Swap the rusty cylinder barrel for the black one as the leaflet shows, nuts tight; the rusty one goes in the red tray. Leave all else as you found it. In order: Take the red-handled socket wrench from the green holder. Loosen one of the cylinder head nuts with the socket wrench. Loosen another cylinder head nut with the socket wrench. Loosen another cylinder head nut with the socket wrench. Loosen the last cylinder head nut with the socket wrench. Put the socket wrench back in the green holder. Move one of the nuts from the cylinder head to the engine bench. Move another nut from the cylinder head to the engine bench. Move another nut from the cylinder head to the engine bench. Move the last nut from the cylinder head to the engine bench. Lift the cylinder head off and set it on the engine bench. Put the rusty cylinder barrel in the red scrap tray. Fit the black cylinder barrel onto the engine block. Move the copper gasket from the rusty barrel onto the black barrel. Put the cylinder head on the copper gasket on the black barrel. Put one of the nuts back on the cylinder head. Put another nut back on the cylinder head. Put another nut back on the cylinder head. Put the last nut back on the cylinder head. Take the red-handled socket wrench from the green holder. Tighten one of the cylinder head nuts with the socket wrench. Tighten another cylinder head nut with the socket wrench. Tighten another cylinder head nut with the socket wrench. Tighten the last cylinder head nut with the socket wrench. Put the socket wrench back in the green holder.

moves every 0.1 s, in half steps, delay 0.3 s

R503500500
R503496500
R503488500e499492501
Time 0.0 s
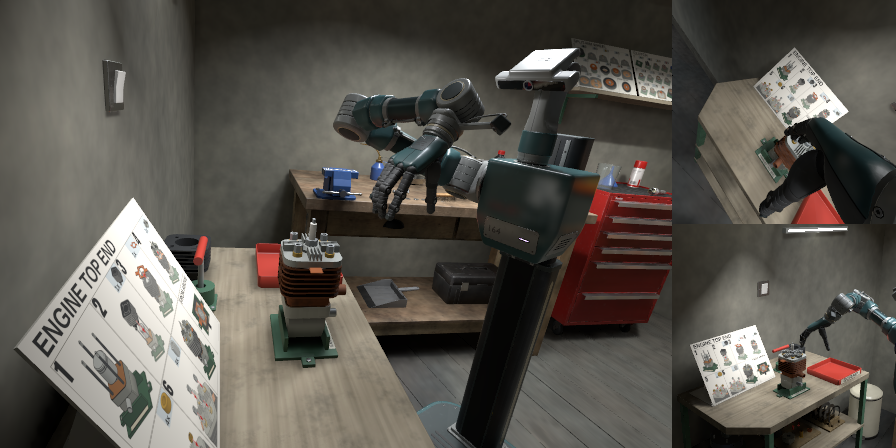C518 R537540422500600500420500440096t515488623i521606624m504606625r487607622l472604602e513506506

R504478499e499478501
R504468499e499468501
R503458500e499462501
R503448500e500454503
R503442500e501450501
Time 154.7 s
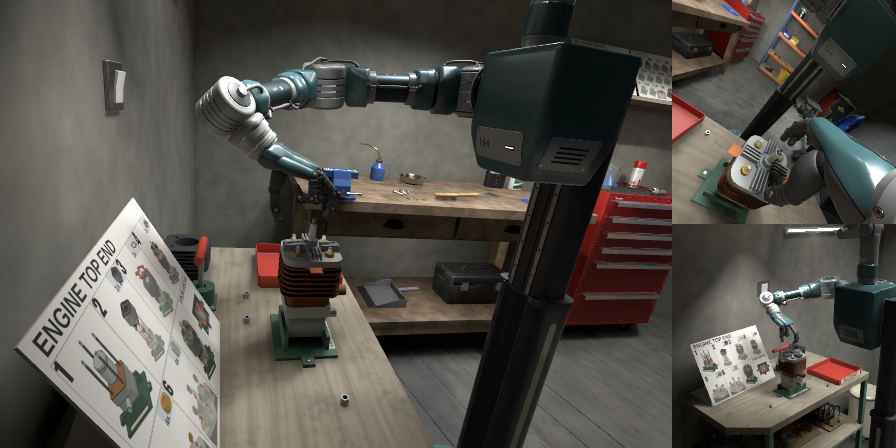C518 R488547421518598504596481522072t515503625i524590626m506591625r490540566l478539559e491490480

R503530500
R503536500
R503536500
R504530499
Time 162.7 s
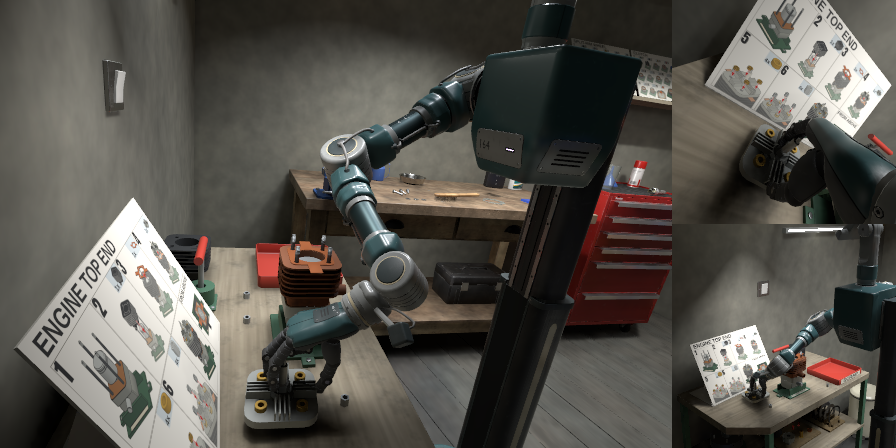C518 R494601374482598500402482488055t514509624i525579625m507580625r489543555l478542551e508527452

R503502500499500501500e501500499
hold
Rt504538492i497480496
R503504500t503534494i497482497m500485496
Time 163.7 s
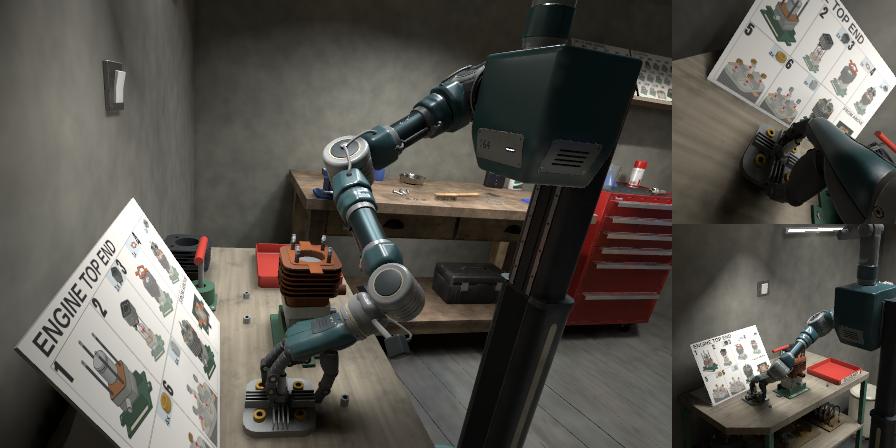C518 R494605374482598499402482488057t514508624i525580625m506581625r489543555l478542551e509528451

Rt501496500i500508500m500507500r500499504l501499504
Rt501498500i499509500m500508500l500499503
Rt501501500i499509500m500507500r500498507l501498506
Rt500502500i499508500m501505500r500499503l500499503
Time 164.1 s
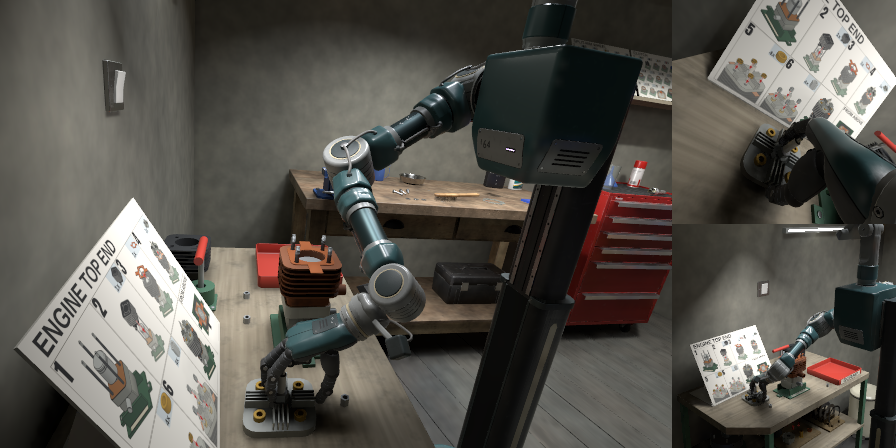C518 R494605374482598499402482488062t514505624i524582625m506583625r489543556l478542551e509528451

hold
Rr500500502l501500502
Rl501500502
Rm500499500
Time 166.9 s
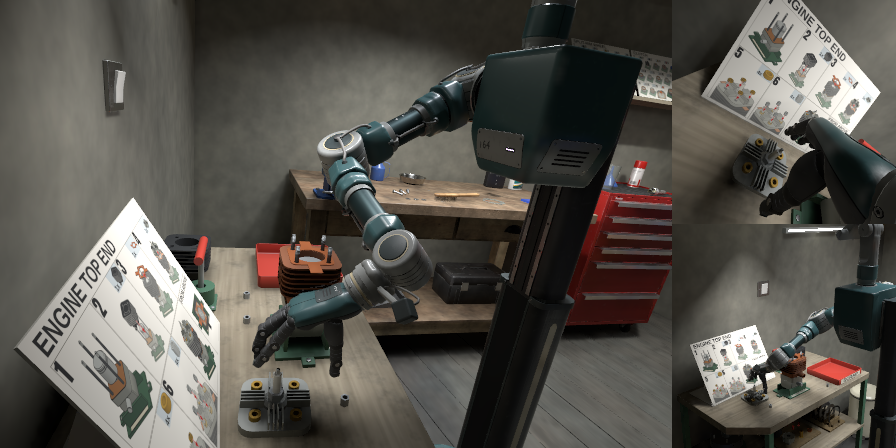C518 R494592374482598500402482488096t515488623i521606624m504606625r487606622l472601604e506526455

R499414499500512489500t500504500i500495500r500496500l500498501
R499396499500514489500t500505500i500498500m500499500r500496500l500498501
R500390500502516487500t501512501i500494501m500497500e476442487
R497390506502518484500t500502500i500499500m500499500e471424489
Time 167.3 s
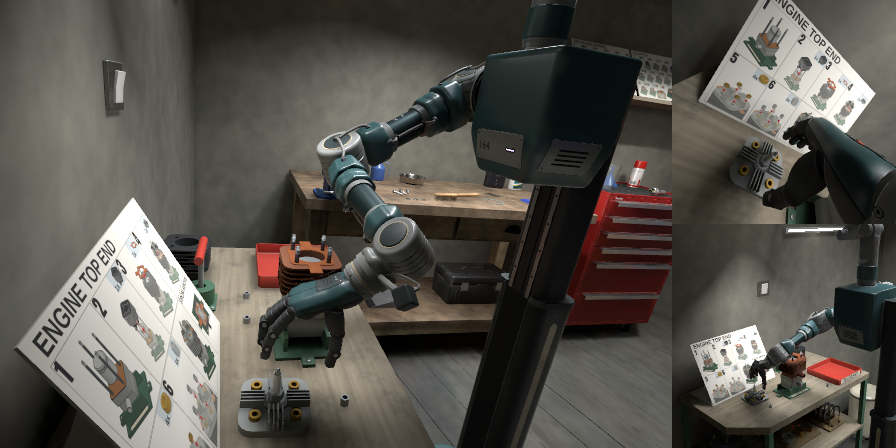C518 R494586374485599500402485491081t515499624i521596625m504594625r488596622l472596607e505525456

R495394515500522480500t500497500i500499500e468406495
R494406539498530474500e466402519
R492418563495540469500t500497500e467410546
R488444589491546462500e469428577
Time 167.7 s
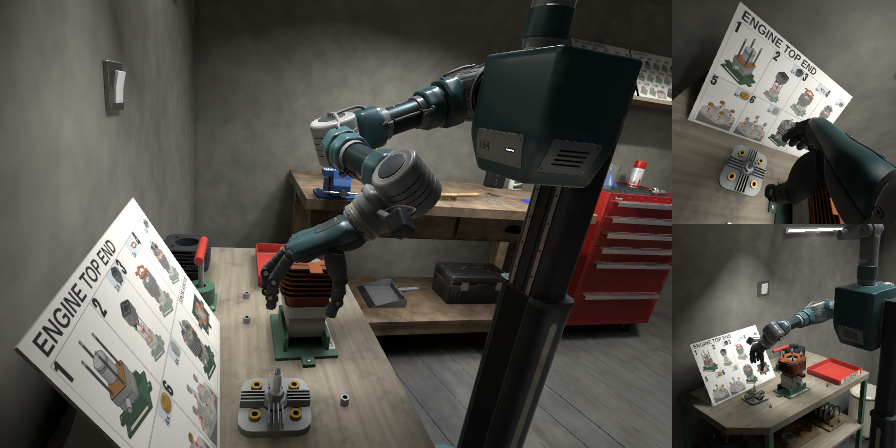C518 R493561375496600502400496504070t515506625i521592626m504591625r488592622l472594608e498508454

R488470606488550459500e474444606
R488490614484550460500e483466627
R489498616481550460500e496494640
R492504616477550461500e512524652
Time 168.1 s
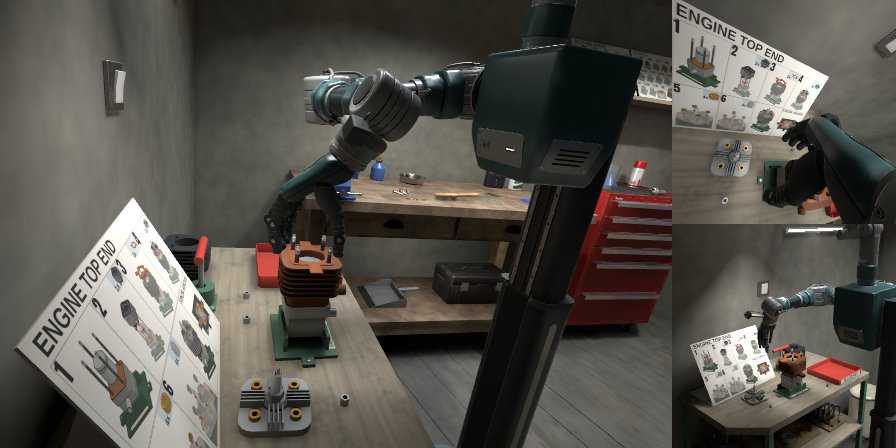C518 R492547386516599496405516527075t515502625i521592626m504591625r488592622l472594608e493495463

R492504616475550466500
R495506616471550470500
R496510612467550471500
R498530605462552472500e586544650
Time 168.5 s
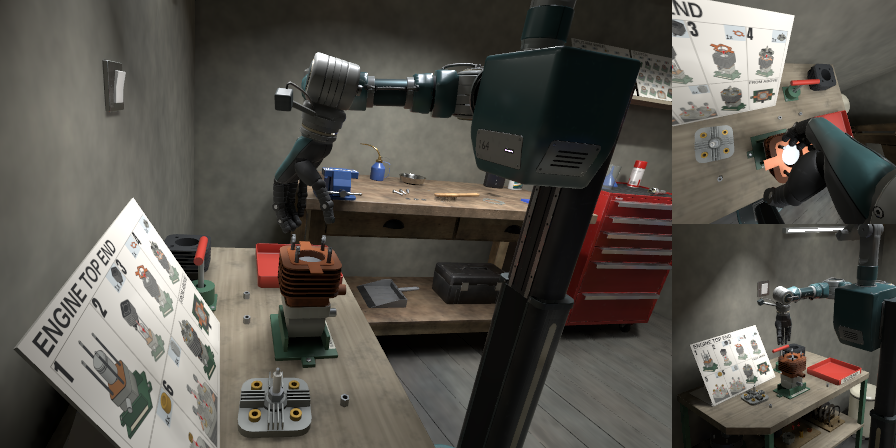C518 R490545412539587469433550555075t515502625i521592626m504591625r488592622l472594608e494495499

R499552595459554475500
R503576569462550481500
R505586543468544487500
R505574517476530492500
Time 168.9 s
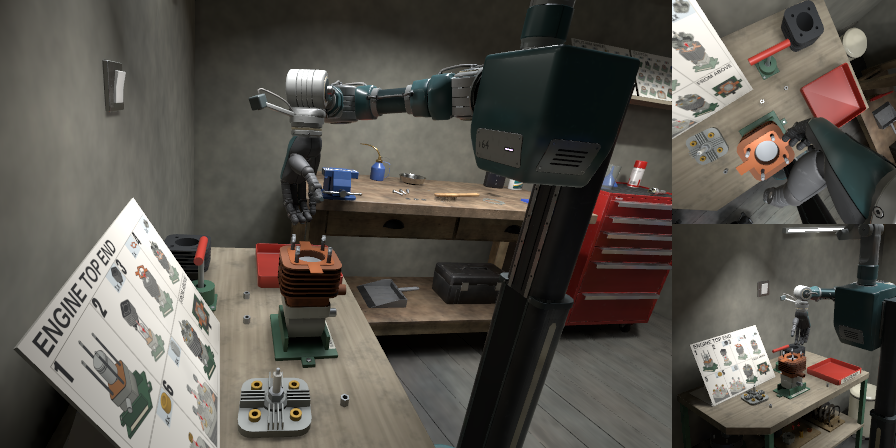C518 R489547431539569439463572558075t515502625i521592626m504591625r488592622l472594608e505500524

R503550506486518497500
R501524499494508500500
hold
hold
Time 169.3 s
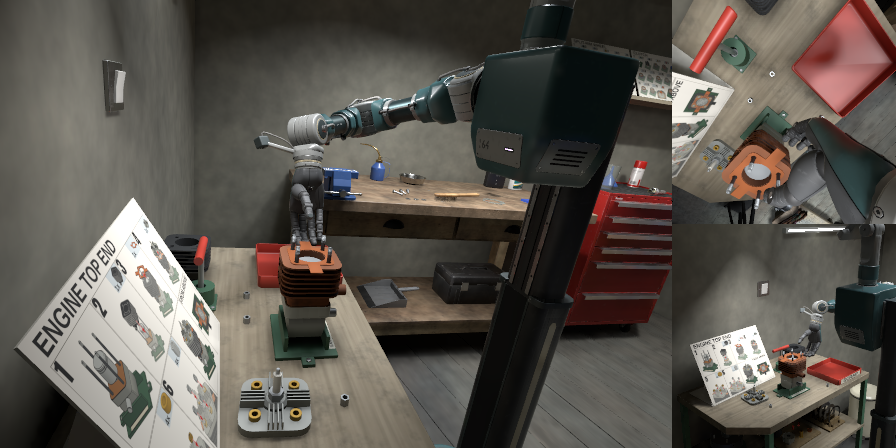C518 R488564441522547414489588546075t515502625i521592626m504591625r488592622l472594608e522508542

R504498499500500500500
hold
R503500497
R502510493
R503522486
R506534480
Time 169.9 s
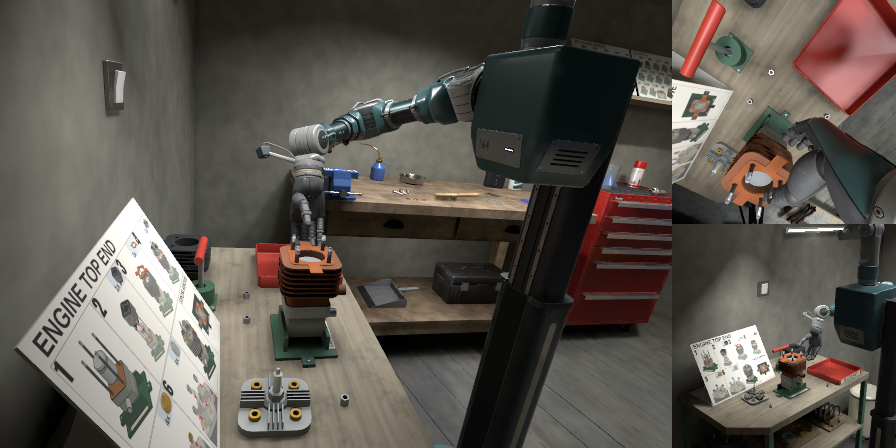C518 R488566441520546413490589545075t515502625i521592626m504591625r488592622l472594608e523508542

R506538477
R508532473
R506524472
R508516473
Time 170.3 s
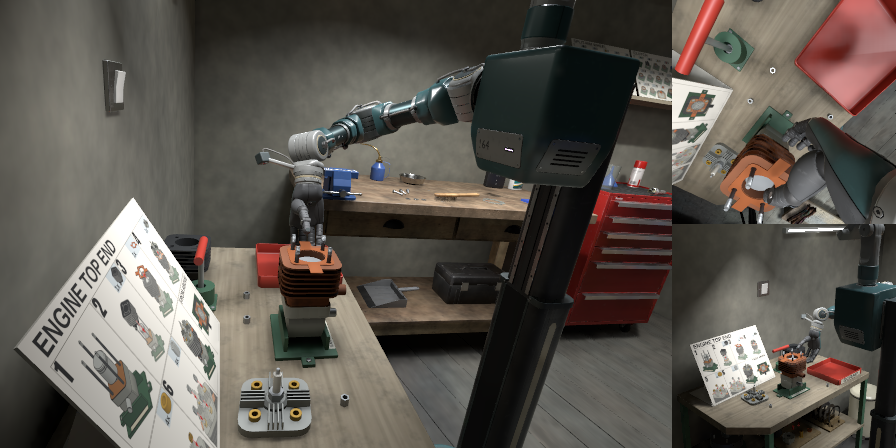C518 R489571438520546413490589545075t515502625i521592626m504591625r488592622l472594608e521512539

R508512476
R507506485
hold
hold
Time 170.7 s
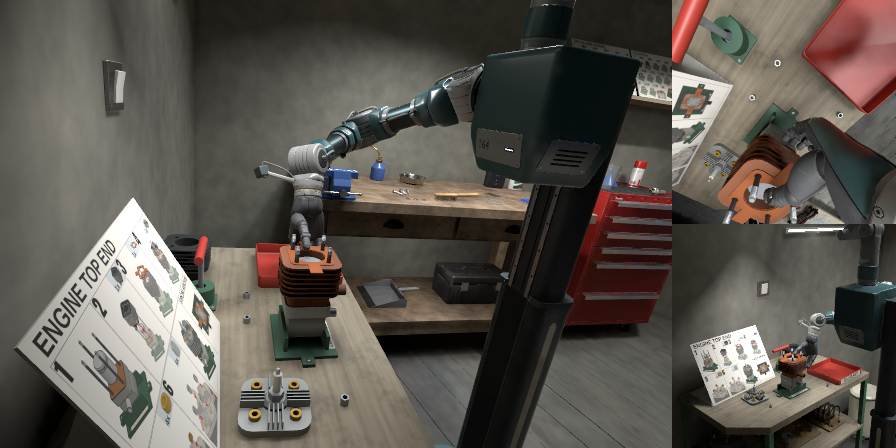C518 R489576434520546413490589545075t515502625i521592626m504591625r488592622l472594608e519515536

hold
Rt500504500i500496500m500495500r500496500l501495501
hold
Rt500504500i500496500m500495500r500496500l500496501
Rt500504500i500496500m500495500r500496500l500494500
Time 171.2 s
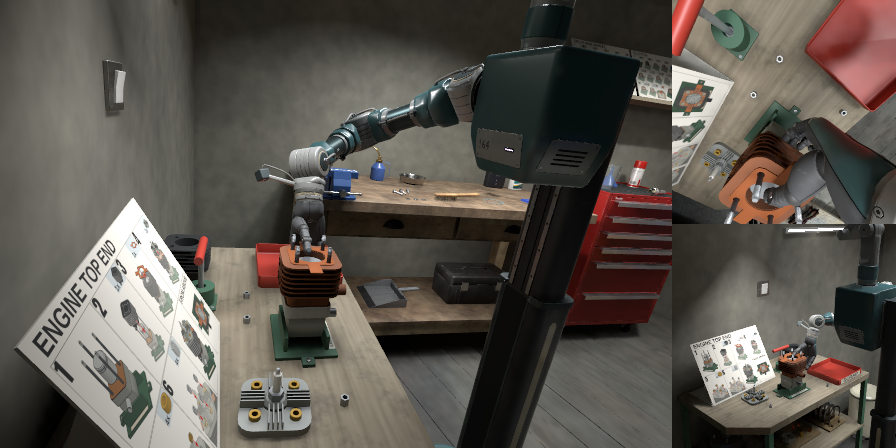C518 R490576432520546413490589545075t515502625i521592626m504591625r488592622l472594608e519516535

Rt500504500i500496500m500495500r500495500l500494500
Rt500504500i501496500m500495500r500495500l500495500
Rt500504500i501496500m500495500r500495500l500494500
Rt500504500i500495500m500501500r500500499l500494500
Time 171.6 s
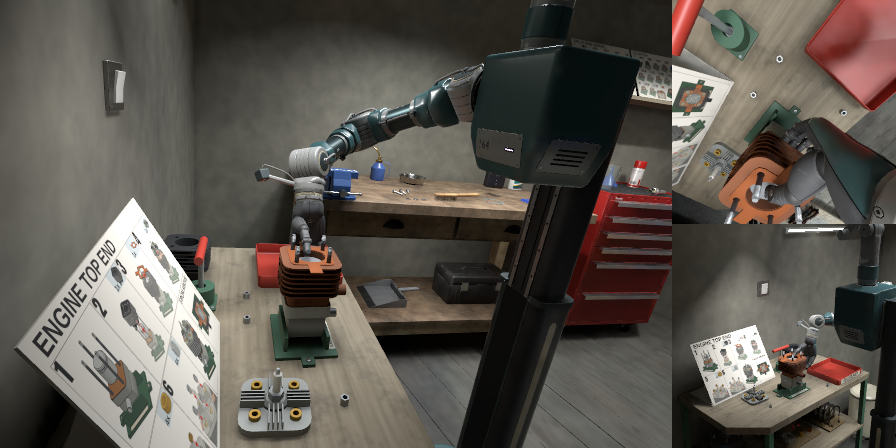C518 R490576432520546413490589545063t515507625i520586626m504584625r488586622l473585609e519516535

Rt500499500i500495500r500501500l500495500
Rt500505500i500498500m500498500r500499500l500501500
Rt501519498i500491499m500493499r500497500l500502500
Rt502532494i499484498m500490498r500496500
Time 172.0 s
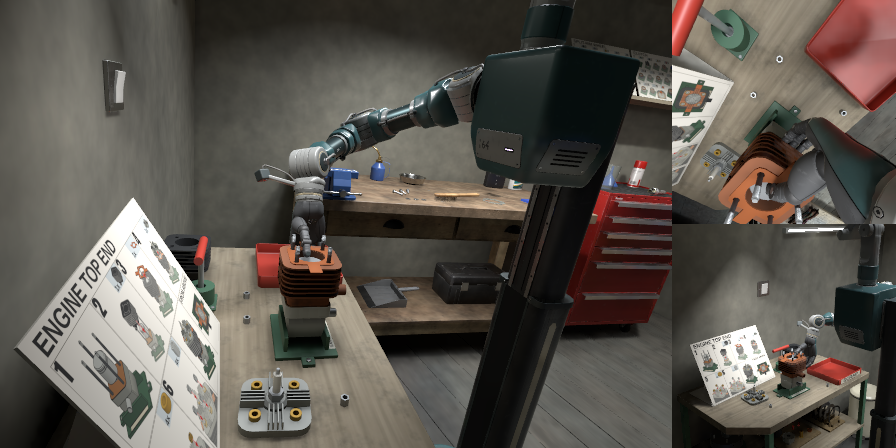C518 R490576432520546413490589545058t515510625i521582626m504583625r488584621l473577609e519516535

Rt503535492i499481497m500489498r500495499
Rt503535491i499479496m500486497r500494499
Rt503533492l500497500
hold
Rr500494500
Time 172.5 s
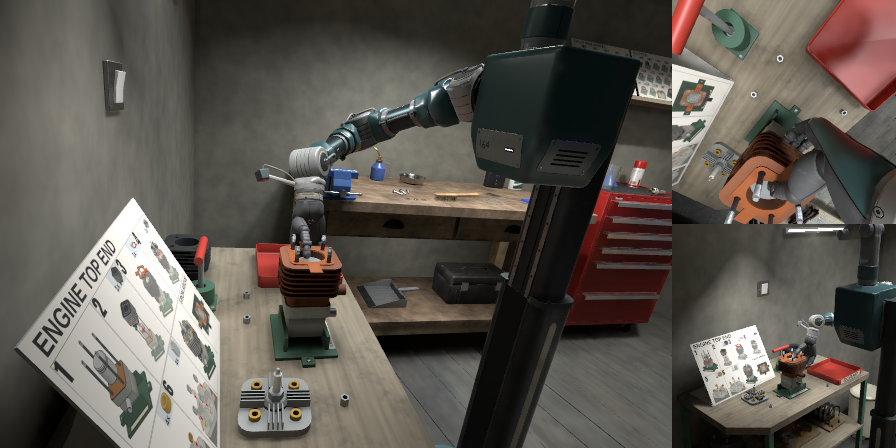C518 R490576432520546413490589545051t515515624i521581625m504581625r487583622l473579609e519516535

R501494499497500500500
R502486496496498498500
R503478494493496498500
R503468492492494500500
R502458490492494500500t502530492i500476496m500483497r501493499
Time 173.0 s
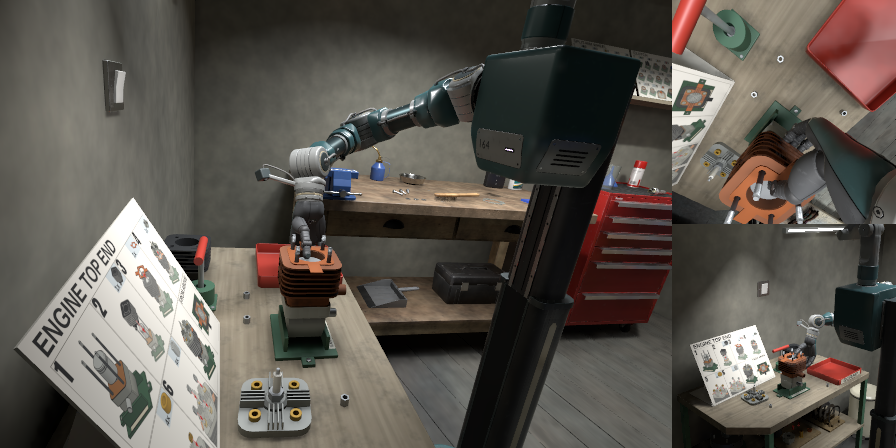C518 R490576431521546414489589545051t515516624i521581625m504582625r487584622l473576609e519516535

R503450492t502531491i500476497m500484498r501495499
R502446493
R503446494r501495500
R503448494
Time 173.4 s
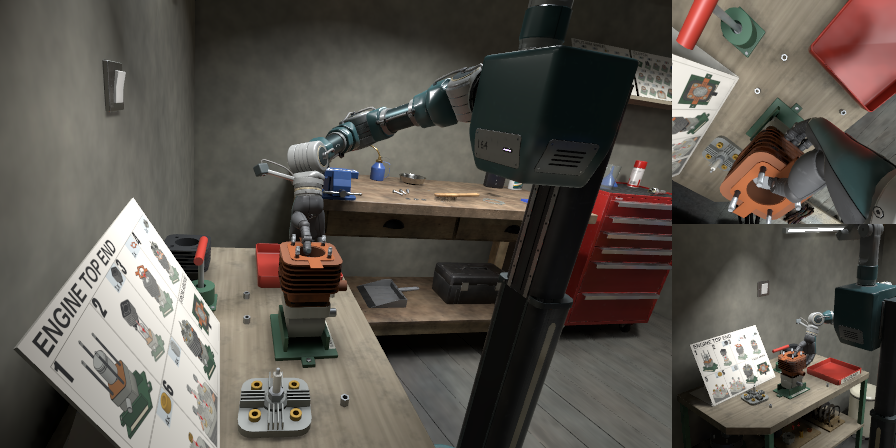C518 R490572431524544414488590543051t516519624i521585625m504585625r487586622l473576609e518515535

R502440496r500495500
R500440497
R502444496
R503452497
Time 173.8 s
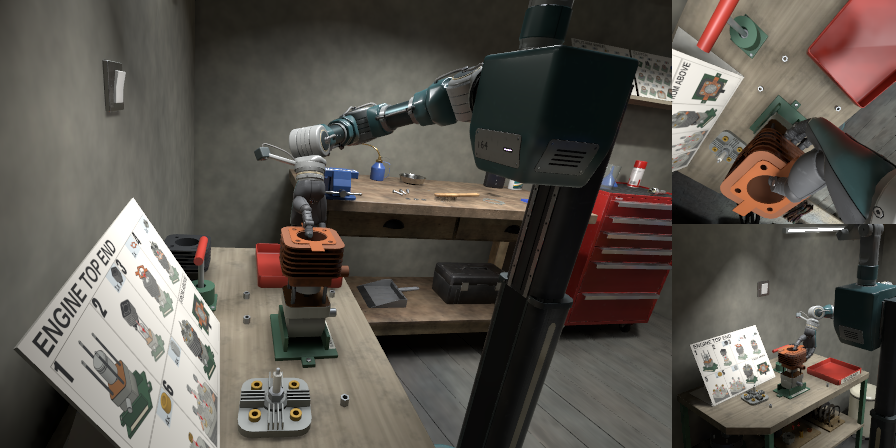C518 R490562431524545414488589543051t516521624i521587625m504587625r487588622l473576609e517511536

R502450496
R502450496e500480508
R503452497e500482506
R503450497e501484507
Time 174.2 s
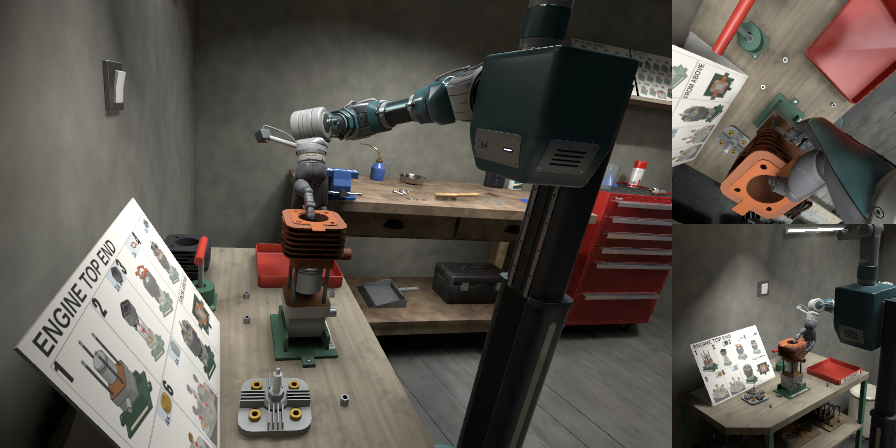C518 R490554431524544414488590543051t516521624i521587625m504587625r487588622l473576609e517509536

R503450497e501486507
R500452497e500486506
R501458499e501490504
R503468500e504492507
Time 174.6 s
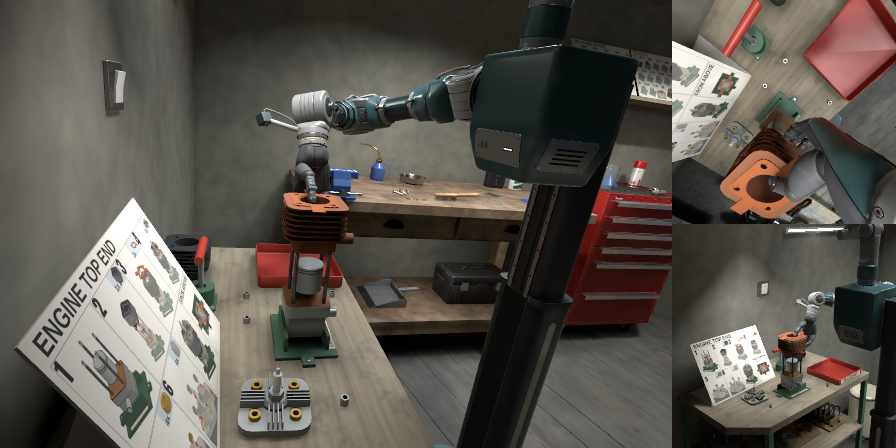C518 R490545430524544414488590542051t517521624i521587625m504587625r487588622l473576609e515505537

Re505494509
hold
hold
hold
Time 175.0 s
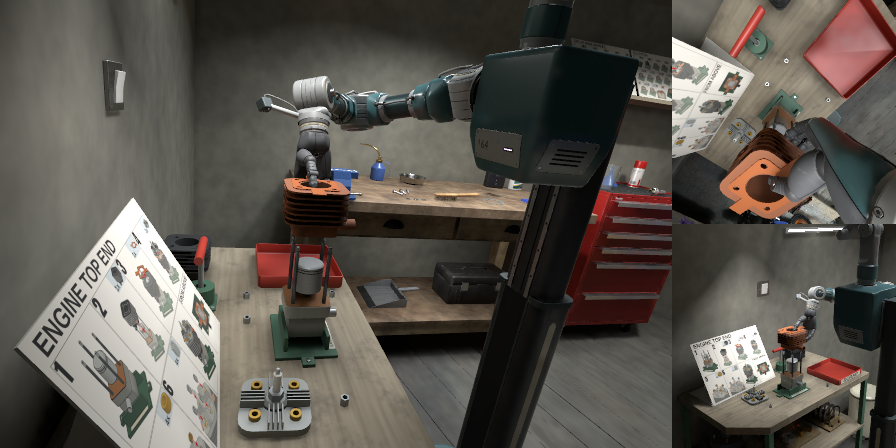C518 R490540430524544413488590542051t517521624i521587625m504587625r487588622l473576609e515503536

R500492508494510500500
R498492521494524500500
R495492541497544500500
R492492555497560500500
R489492561496570498500
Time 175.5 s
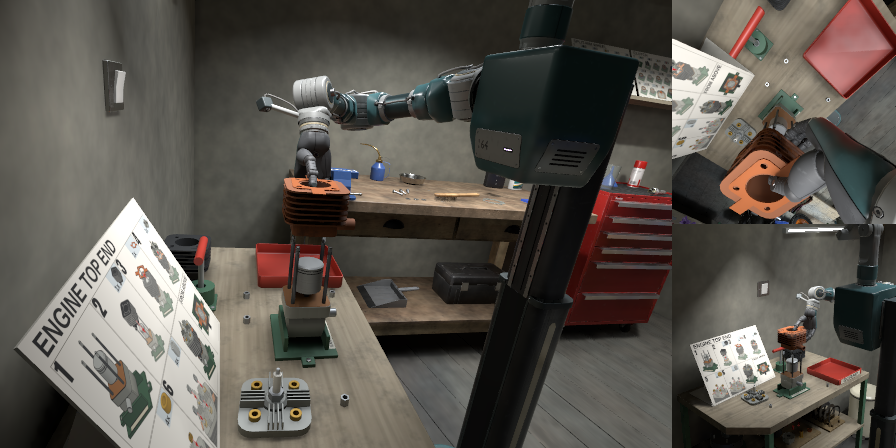C518 R490540431520543412490590542051t517521624i521587625m504587625r487588622l473576609e517502539

R487492559494572497500
R490494556493572498500
R489494555494574500500
R489492555496574498500
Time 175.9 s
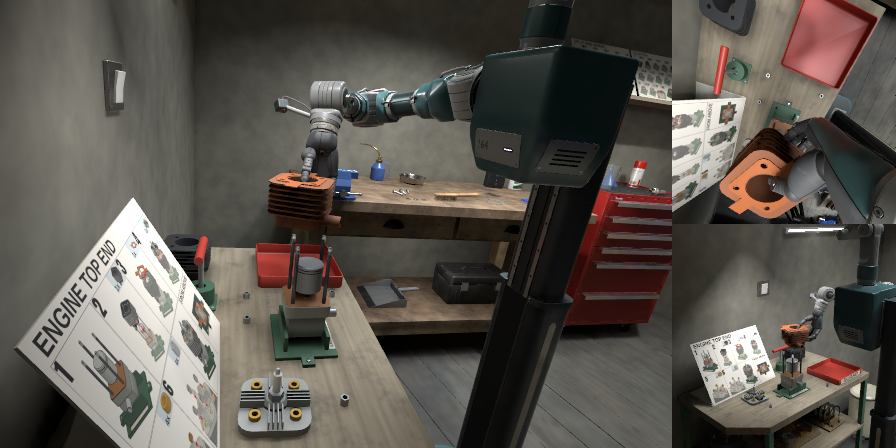C518 R486540441486544411506590543051t517521624i521587625m504587625r487588622l473576609e525500546

R488494553497574500500
R489500552497574500500
R490504551499574501500e500504497
R495512549499572501500e493508493
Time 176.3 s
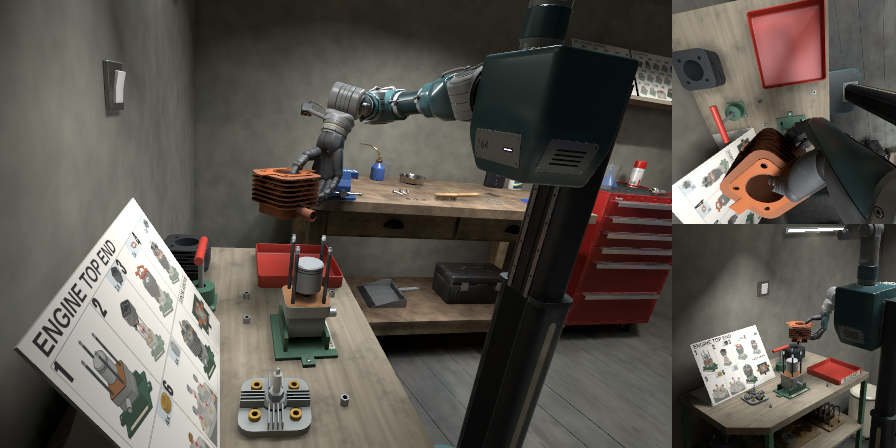C518 R481540454444543429528590533051t517521624i521587625m504587625r487588622l473576609e532497552

R500520547497572503500e490516490
R505530545499574501500e488526484
R509536544500574503500e486530480
R513548543500574503500e485532476
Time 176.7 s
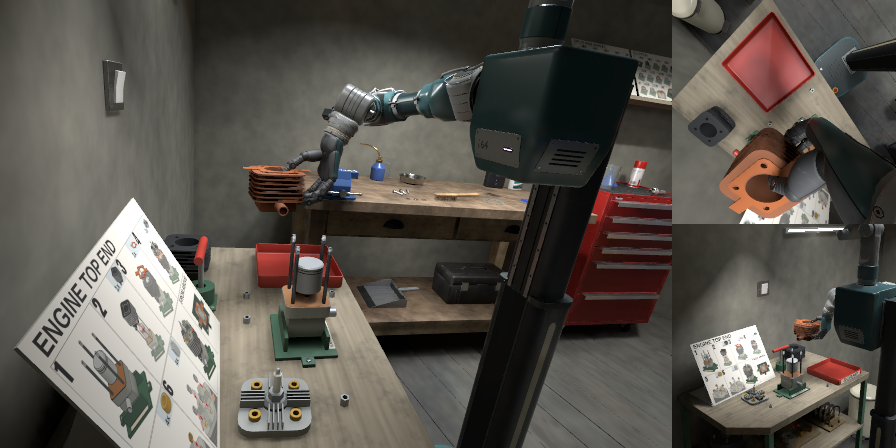C518 R477543466417545467542590515051t517521624i521587625m504587625r487588622l473576609e531499551

R516556543500574503500e486536474
R515558544501574501500e489538474
R515558544501574501500e493538476
R513558543503574503500e495536477
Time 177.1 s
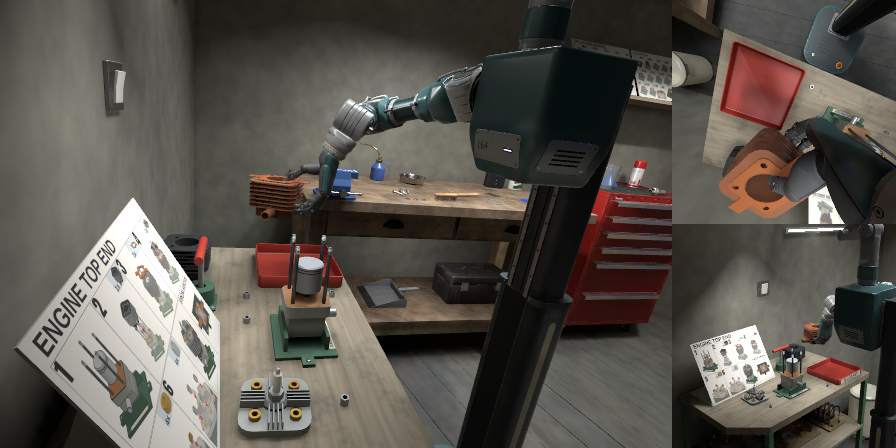C518 R478555479413546519544589488051t517521624i521587625m504587625r487588622l473576609e526508545

R513558543503574503500e496532479
R510556543504572502500
R512554541503568500500
R509550533503554500500
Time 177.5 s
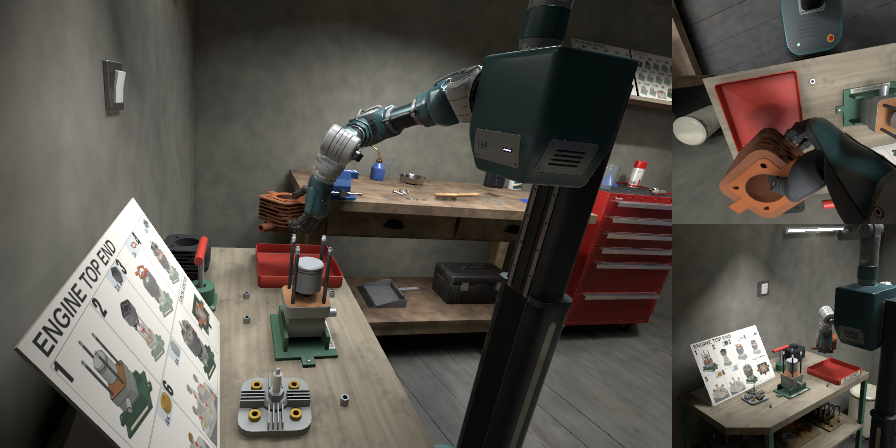C518 R480569490436547561533588468051t517521624i521587625m504587625r487588622l473576609e525515541

R507546521504538502500
R505538509503520503500
R504528502503508503500
R504512496
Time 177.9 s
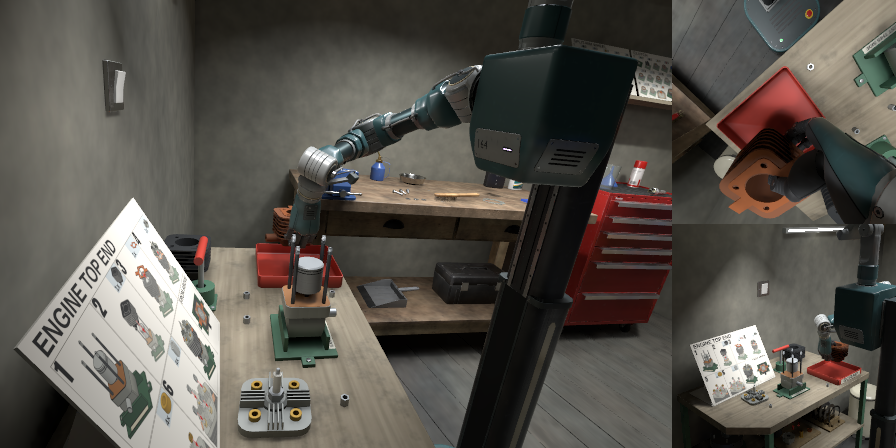C518 R483582500470548583518588456051t517521624i521587625m504587625r487588622l473576609e526521538

R504498496
hold
hold
R503504500507500502500
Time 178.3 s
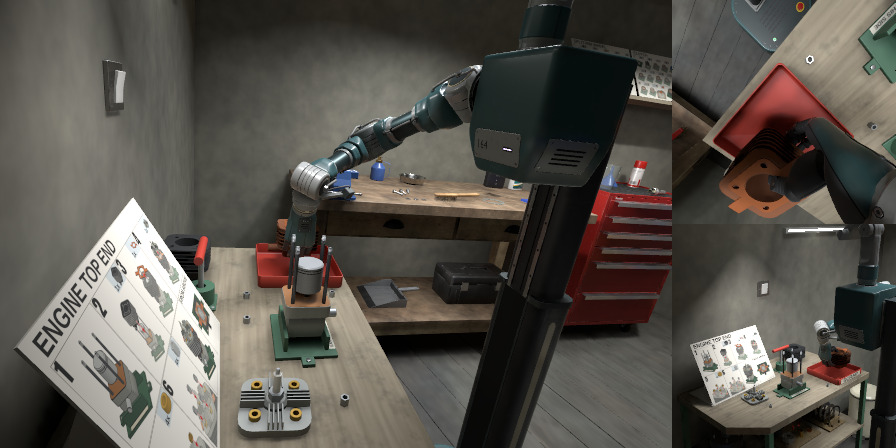C518 R483588501475548584515588454051t517521624i521587625m504587625r487588622l473576609e527523538

R500518503508500500500
R500528503513500499500
R500526506513500499500
R501520501
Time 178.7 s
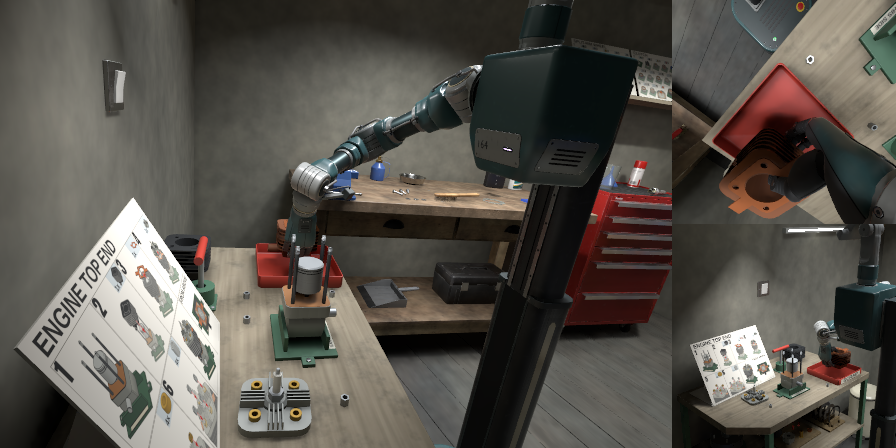C518 R483589501475547584515588455051t517521624i521587625m504586625r487588622l473576609e527523538

R503514500
R503508497
R504506496
R504502496506500503500
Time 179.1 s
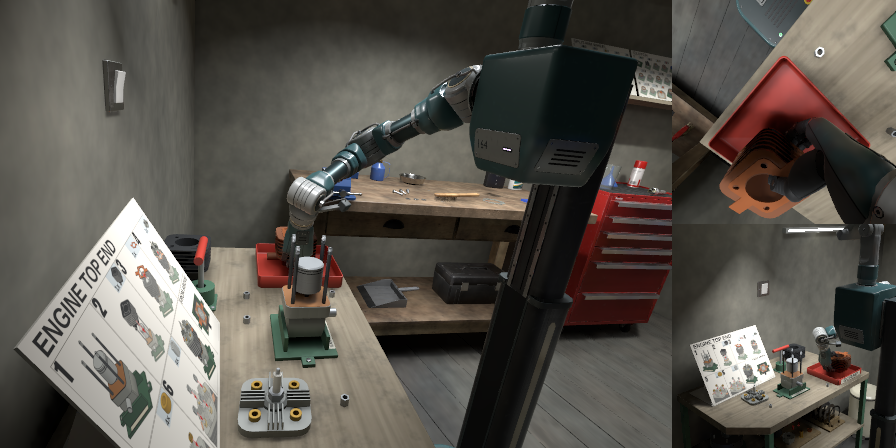C518 R482596503476544587516590459051t517521624i521587625m504587625r487588622l473576609e526526535

hold
hold
hold
R504504496t499523495i500482499m500489499
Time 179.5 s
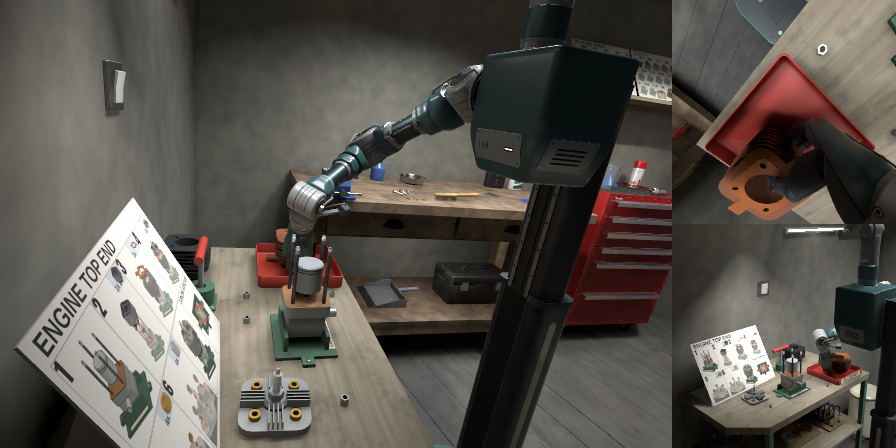C518 R482598503475543587515590460051t518520624i521585625m504585625r487586622l473576609e526527534

Rt500508499i500494500m500496500r500499500
Rt500501500i500501500m500501500r500501500l500501500
Rt500501500i500502500m500502500r500502500l500502500
Rt500501499i500503500m500503500r500503500l500503500
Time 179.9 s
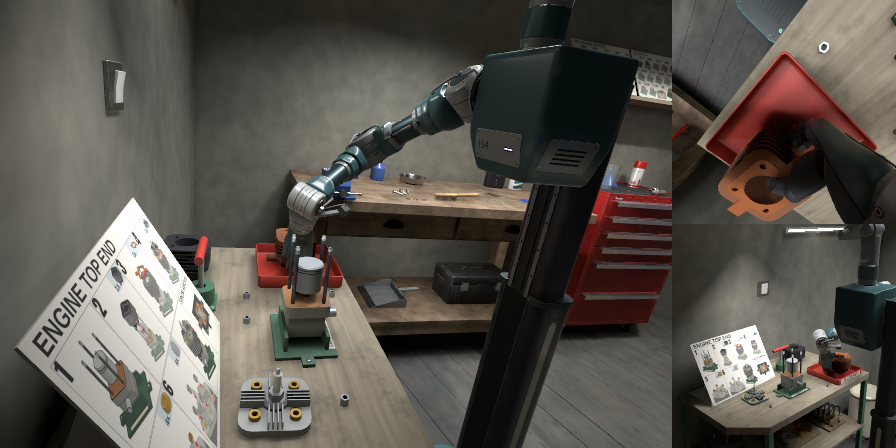C518 R482598503475542587515591460051t518518624i521584625m504584625r487586622l473576609e526527534

Rt500500499i500503500m500503500r500504500l500503500
Rt499495500i500506500m500507500r500506500l500507500
Rt498487500i500510500m500511500r500508500l500513499
Rt497486500m500508500r500505500
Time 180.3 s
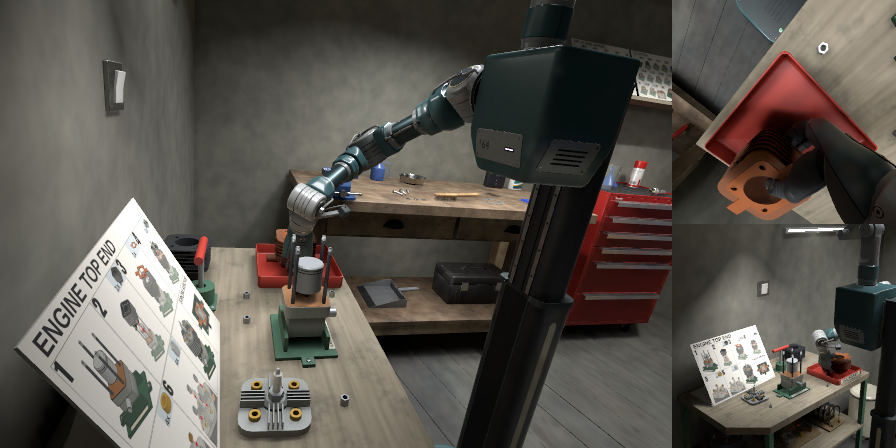C518 R482599502475542587515591461057t518515624i521587625m504586625r487588622l472578609e526528534

Rt498493500i500502500m500508500r500501500
Ri500497500m500508500r500497500
Ri500496500m500508500r501496500l500501500
Rt500501500i500496500m500509500
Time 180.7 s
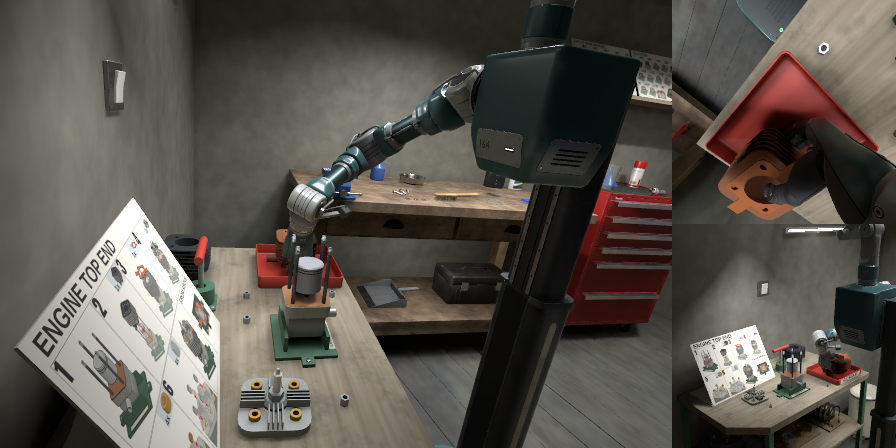C518 R482599503475541587515591461074t516504624i521596625m504591625r487595622l472590608e526528534

Ri500497500
Rm500509499
R504502496t500499500i501500500m500511498r500501500l500501500
R507500487497504500500m500512498
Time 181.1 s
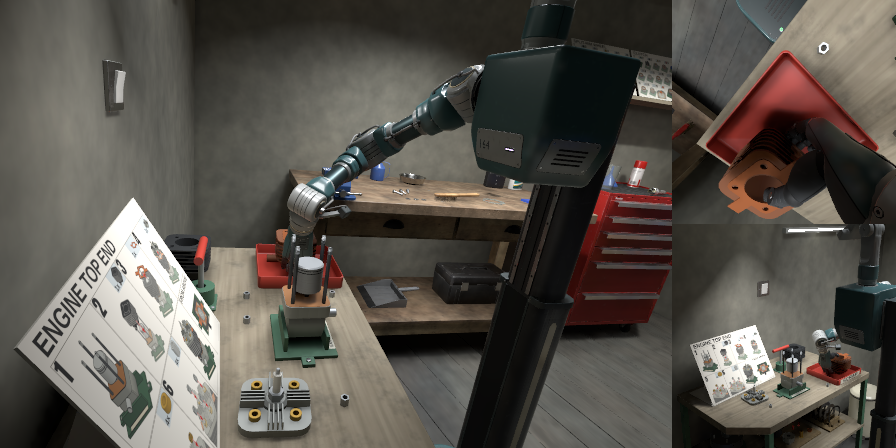C518 R482598503475541587515591461074t515503624i521592625m504592626r488591622l472593608e526528534

R510494476494506500500
R513488468494508500500m500512498
R513482465496508501500i499500500m500509499
R512472466497506503500
R508462470499502501500m500494501
